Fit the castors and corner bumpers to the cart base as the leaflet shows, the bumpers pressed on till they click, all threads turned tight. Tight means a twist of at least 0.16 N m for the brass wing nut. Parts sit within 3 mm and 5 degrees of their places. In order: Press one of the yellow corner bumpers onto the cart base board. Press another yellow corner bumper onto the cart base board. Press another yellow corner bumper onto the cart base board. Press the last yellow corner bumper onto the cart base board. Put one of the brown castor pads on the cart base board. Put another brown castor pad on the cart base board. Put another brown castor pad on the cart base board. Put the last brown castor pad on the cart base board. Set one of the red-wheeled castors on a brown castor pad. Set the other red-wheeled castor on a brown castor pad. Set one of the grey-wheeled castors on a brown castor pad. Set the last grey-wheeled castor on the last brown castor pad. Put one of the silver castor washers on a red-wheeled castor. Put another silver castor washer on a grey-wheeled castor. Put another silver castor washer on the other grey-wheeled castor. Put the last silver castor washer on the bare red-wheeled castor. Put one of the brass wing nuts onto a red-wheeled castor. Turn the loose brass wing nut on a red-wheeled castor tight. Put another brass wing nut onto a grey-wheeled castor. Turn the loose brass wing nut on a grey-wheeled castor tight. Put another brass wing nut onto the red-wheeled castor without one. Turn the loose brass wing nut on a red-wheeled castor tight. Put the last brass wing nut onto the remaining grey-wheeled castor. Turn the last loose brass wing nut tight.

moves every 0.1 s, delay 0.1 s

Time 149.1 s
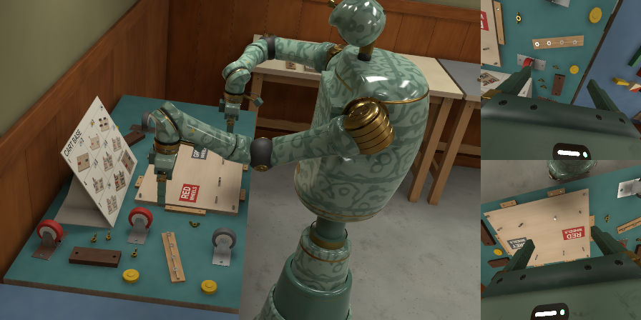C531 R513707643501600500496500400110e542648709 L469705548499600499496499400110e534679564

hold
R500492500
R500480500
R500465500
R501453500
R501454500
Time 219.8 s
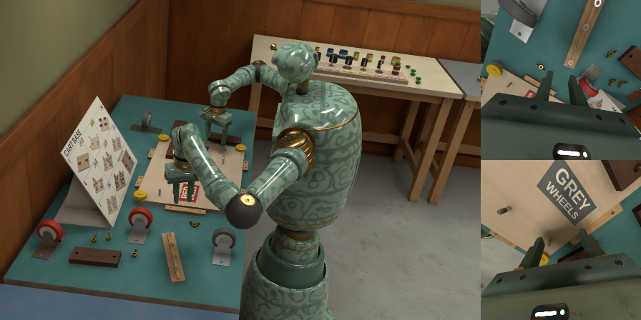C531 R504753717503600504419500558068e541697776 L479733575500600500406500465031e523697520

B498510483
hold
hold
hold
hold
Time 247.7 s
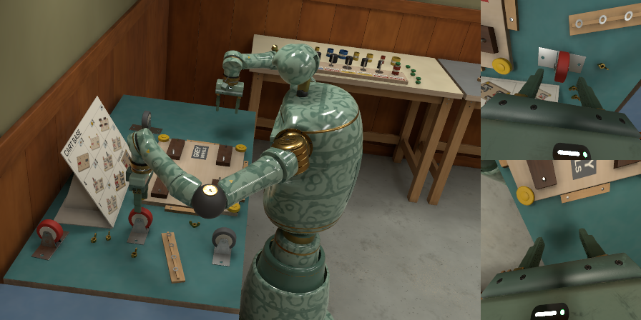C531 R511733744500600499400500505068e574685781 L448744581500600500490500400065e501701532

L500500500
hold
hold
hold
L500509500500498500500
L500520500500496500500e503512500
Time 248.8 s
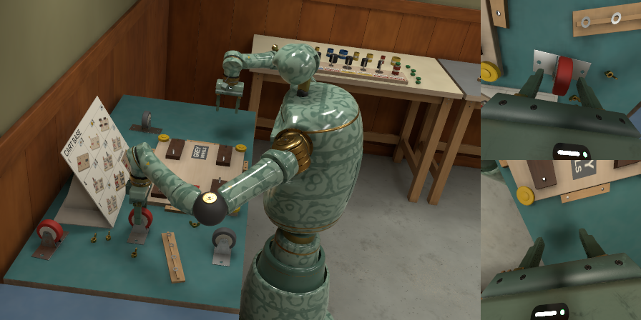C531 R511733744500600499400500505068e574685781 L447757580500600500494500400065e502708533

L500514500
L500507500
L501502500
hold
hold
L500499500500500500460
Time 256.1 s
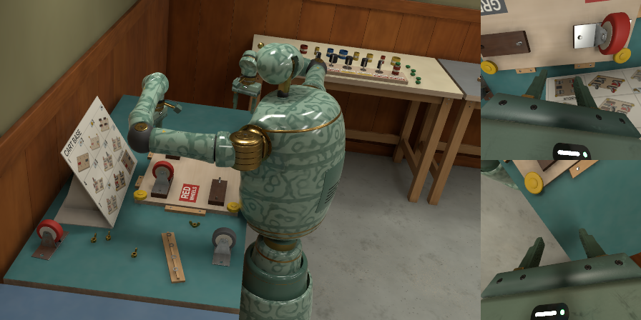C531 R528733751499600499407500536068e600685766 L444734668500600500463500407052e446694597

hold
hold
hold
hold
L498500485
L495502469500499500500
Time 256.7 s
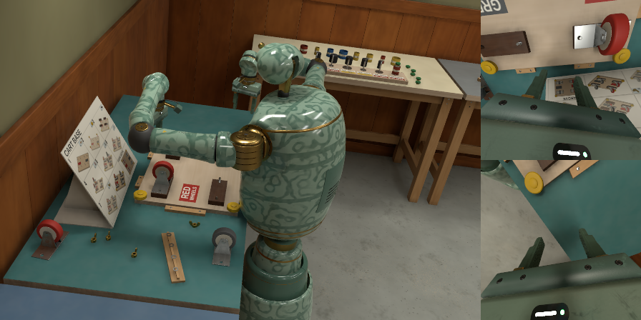C531 R529733751499600500407500536068e600685766 L445734667500600500463500407052e446694594

L492503452500498500500
L491504442500497500504e500505443
L489504437500497500500e505506438
L487504435499497500503e510504437
L486504435499497500500e515503439
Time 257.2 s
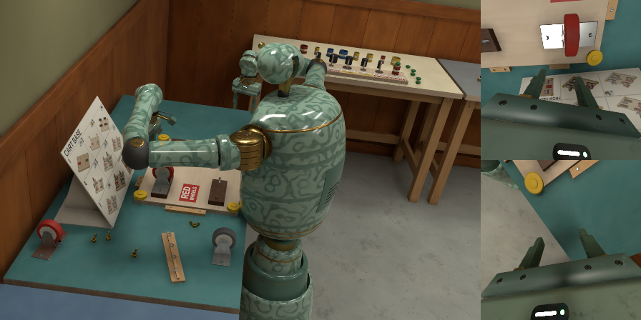C531 R528733750499600499407500536068e600685766 L441736643499600501467501406056e447696572

L485504435499497500500
L484504436499498500500
L482504436500497500505
L480504437500497500500
L479504438499497500500
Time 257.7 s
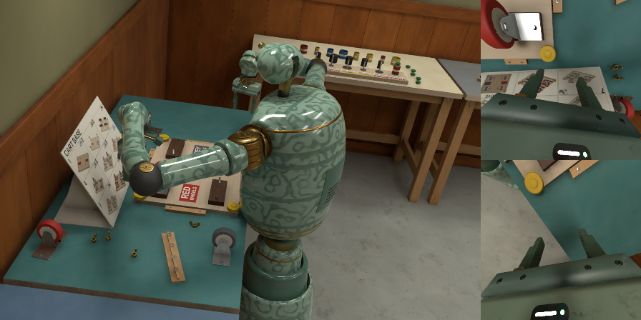C531 R529733750499600499407500536068e600685766 L434738608499600501472501404064e459696541

L476504440499497500500
L473504441499497500500
L469504442499497500500
L466505445
L460505449500498500500
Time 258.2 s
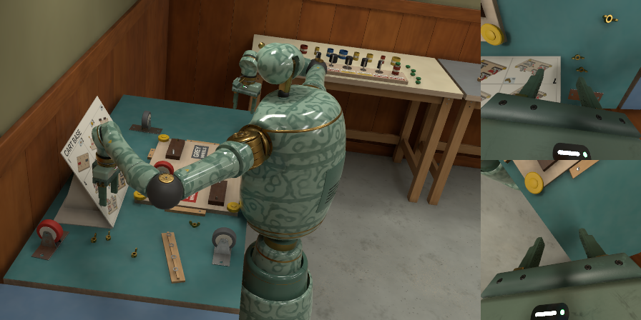C531 R529733750499600500407500536068e600685766 L421741576500600500477500403064e472692525

L454504456500497501500
L446504466500497501500
L442504477499497501500
L449504489499498501500
L461503499499498501500
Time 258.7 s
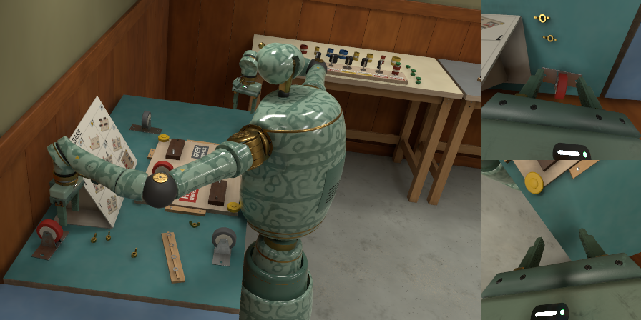C531 R529733750499600500407500536068e600685766 L397743554500600501481501402064e465695532

L475501504
L486500505
L493500503
hold
hold
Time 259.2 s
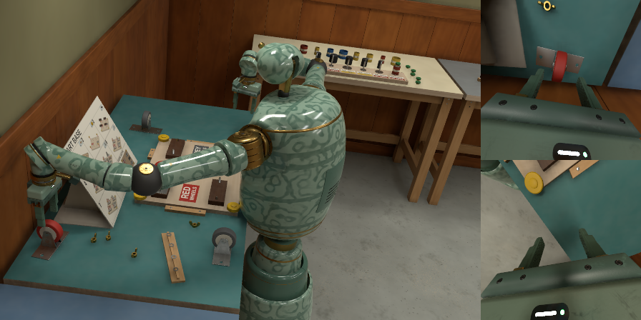C531 R528733750499600500407500536068e600685766 L384744553500600500483500401064e456697546

hold
hold
hold
hold
L502509502
L503519504500499500500
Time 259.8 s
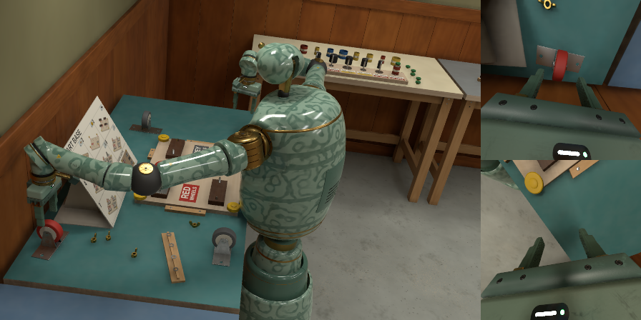C531 R528733750499600500407500536068e600685766 L384744554500600500483500401064e456697545

L502526503
L501529501
L501529500
L501528500
L500521500
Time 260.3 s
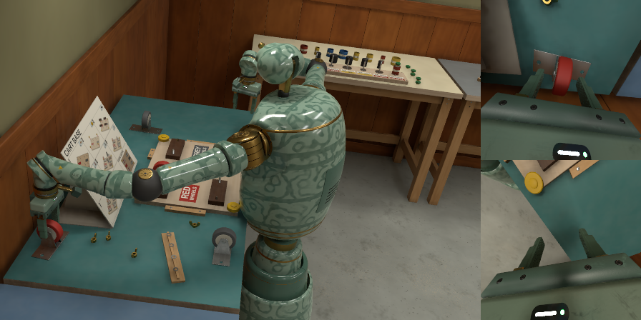C531 R528733750499600500407500536068e600685766 L385759555500600500484500401064e457703546

L500515500
hold
L501502499
hold
hold
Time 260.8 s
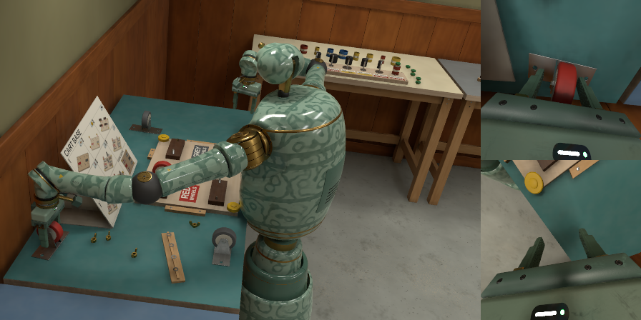C531 R528733750499600500407500536068e600685766 L385764555500600500484500401064e457705547

L500499500500500500460
L500499500500500500460
L500499500500500500460
L501500500500500500490
L501497500500500500490
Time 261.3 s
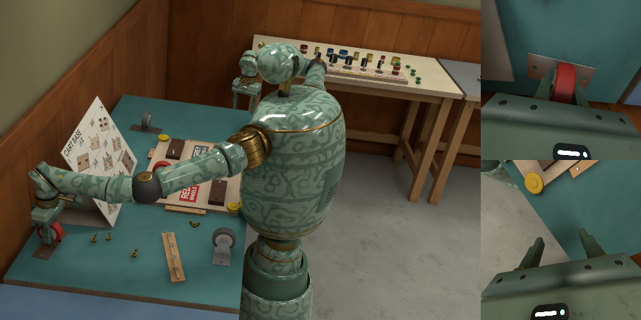C531 R528733750499600500407500536068e600685766 L385764555500600500484500401032e457705547

L500484500500500500490
L500468499
L503451494500501500500
L505440489500503500500
L512442484500505500500e507476482
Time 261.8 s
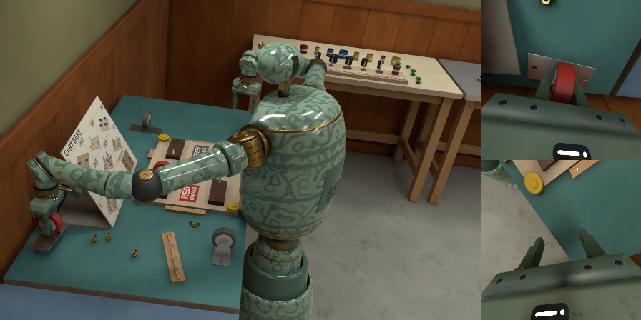C531 R528733750499600500407500536068e600685766 L386749553500600500483500401032e458698543

L520451484500506500500
L532460494500508500500
L541467509500510499500
L548476526500512499500
L550484538501513499500
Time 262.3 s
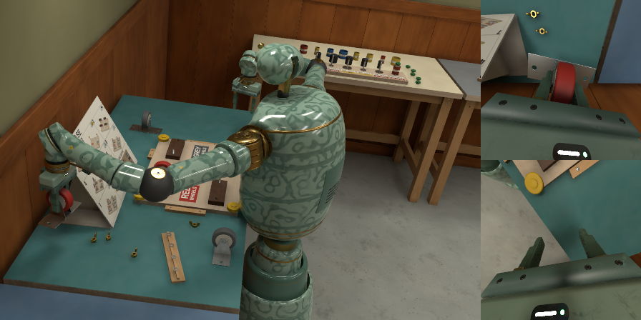C531 R528733750499600500407500536068e600685766 L400728552499600499469499405032e469690529

L549492545501514499500
L548497548501514498500
L547501550500514498500
L545502552500514499500
L544503553501515499500
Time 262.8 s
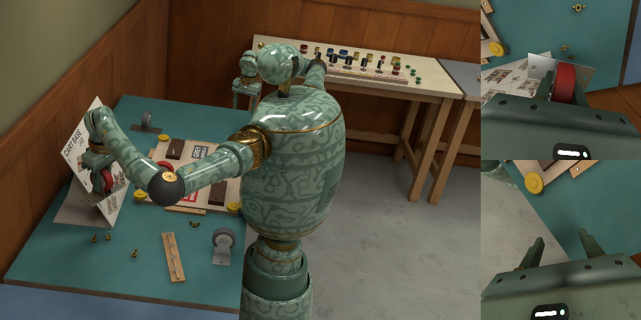C531 R528733750500600500407500536068e600685766 L424726577499600499446499416032e471690526

L542504552501514499500
L538510547501513499500
L532517540501511499500
L522523528501507499500
L512524515501504500500
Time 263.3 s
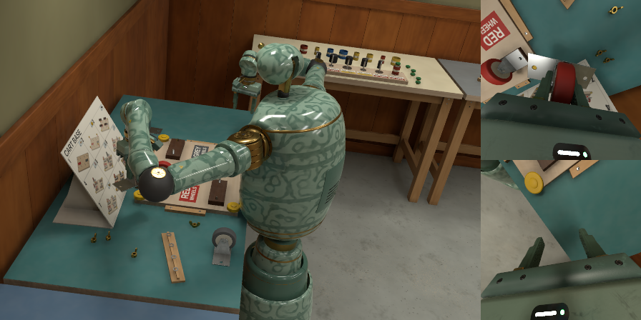C531 R528733750499600500407500536068e600685766 L442732601500600500429500430032e463694535

L505515505
L502505501
hold
hold
B500498503
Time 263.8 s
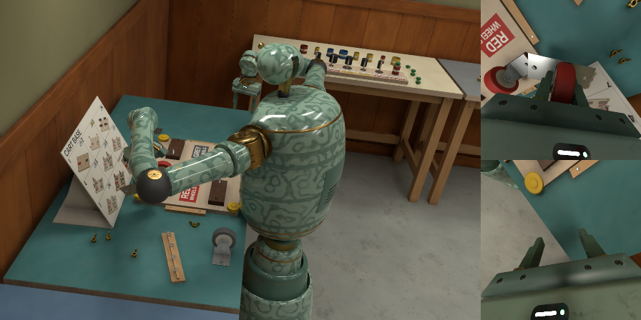C531 R528733750499600500407500536068e600685766 L444737604500600500427500431032e463695535

B499493511
B498486522
B496479534
B495472546
B495465556
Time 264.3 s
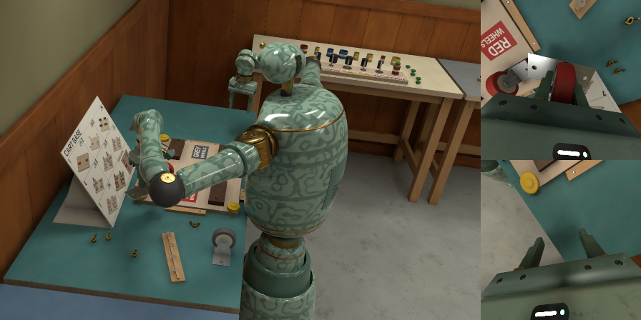C531 R522733752500600500404500527068e592685775 L452737598500600500434500424032e478695532

B495460564
B495456570
B495453575
B494451579
B494450579
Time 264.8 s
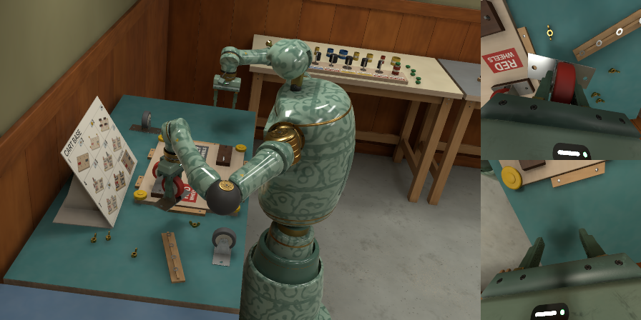C531 R506733755500600499400500504068e571685791 L474737589499600500454500411032e510695530

B494450579
B495453575
B495456571
B495460565
L500499500 B495464557
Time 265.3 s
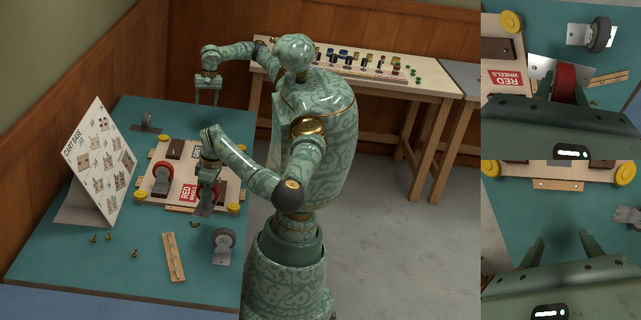C531 R487733754500600499403500476068e539685807 L501737585499600500480500402032e553695539

B496470547
B497477536
B497485525
B498492513
hold
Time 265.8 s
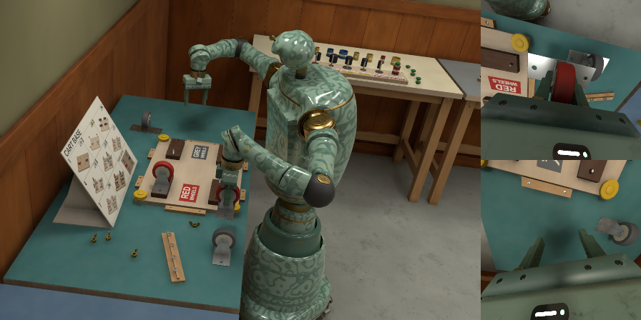C531 R477733751500600499407500463068e519685811 L515737586500600500494500400032e576695549

hold
hold
hold
L501499502
L499501512
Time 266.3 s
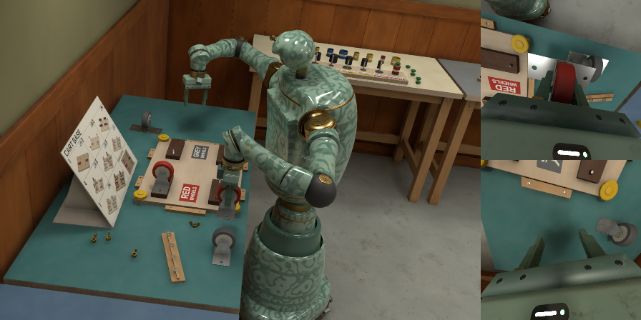C531 R477733751500600499407500462068e518685811 L516737586499600500494500400032e577695549

L497504526
L495507541
L493509552
L493510557
L493510558
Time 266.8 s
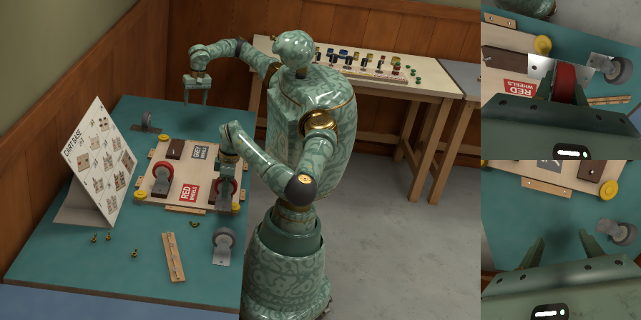C531 R477733751500600499407500462068e518685811 L512741605500600499494499400032e564698553

L493510557
L493510555e454511532
L495508545
L497505533
L498502519
